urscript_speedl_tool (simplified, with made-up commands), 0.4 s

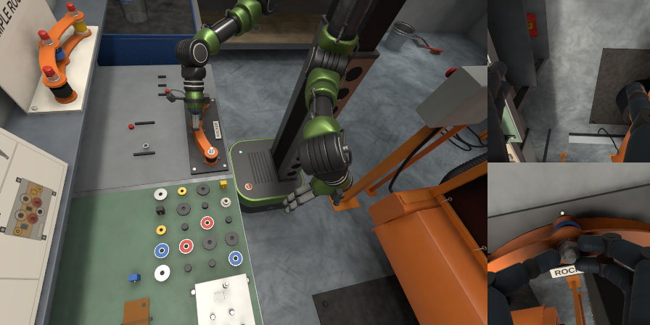R -91 634 552, 0 100 6, -11 -6 99, 14, tips 0 -16 127, 12 17 131, -12 12 130. L 263 572 237, -1 100 -9, 99 2 13, 126, tips 0 75 145, 12 -74 147, -12 -74 147. Base. Camera 702, 10 84 53, 99 -12 0

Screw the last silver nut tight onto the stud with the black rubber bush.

right: speedl(in_tool([0.013, 0.019, -0.045, 0.02, 0.00, -0.48]), a=5)
right: rq_move(198)
right: set_thumb([0.000, -0.015, 0.005])
right: set_index([0.000, 0.011, 0.000])
right: set_middle([0.000, 0.024, 0.003])
left: speedl(in_tool([0.000, 0.000, 0.000, 0.00, 0.00, 0.00]), a=5)
left: rq_move(0)
left: set_thumb([0.000, 0.000, 0.000])
left: set_index([0.000, 0.000, 0.000])
left: set_middle([0.000, 0.000, 0.000])
set_base([0.000, 0.000, 0.000])
